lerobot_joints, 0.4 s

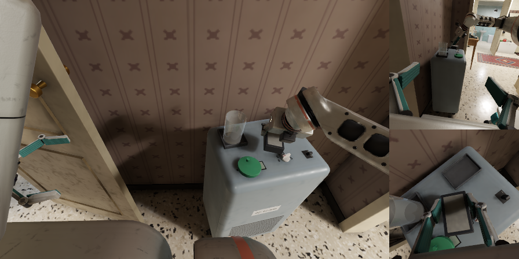R joints 1 95 35 123 -135 83 34, 638 -513 794, 52 -14 -84, -28 -96 -2, 59. L joints 36 54 -10 144 -88 46 -57, 477 99 868, 23 -97 -11, -97 -22 -12, 144. Torso joints 84. Camera 192 -226 1280, 70 -2 -72, -2 -100 0
{"right_j1.pos": 0.9, "right_j2.pos": 95.1, "right_j3.pos": 35.1, "right_j4.pos": 123.2, "right_j5.pos": -135.3, "right_j6.pos": 82.5, "right_j7.pos": 34.0, "right_grip.pos": 41, "left_j1.pos": 35.6, "left_j2.pos": 53.6, "left_j3.pos": -9.7, "left_j4.pos": 144.0, "left_j5.pos": -88.5, "left_j6.pos": 45.9, "left_j7.pos": -56.5, "left_grip.pos": 100, "t1.pos": 83.6}

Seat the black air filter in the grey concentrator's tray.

{"right_j1.pos": -6.5, "right_j2.pos": 110.2, "right_j3.pos": 36.1, "right_j4.pos": 113.2, "right_j5.pos": -133.0, "right_j6.pos": 83.9, "right_j7.pos": 55.3, "right_grip.pos": 34, "left_j1.pos": 35.7, "left_j2.pos": 53.6, "left_j3.pos": -9.7, "left_j4.pos": 144.0, "left_j5.pos": -88.4, "left_j6.pos": 46.0, "left_j7.pos": -56.6, "left_grip.pos": 100, "t1.pos": 83.6}
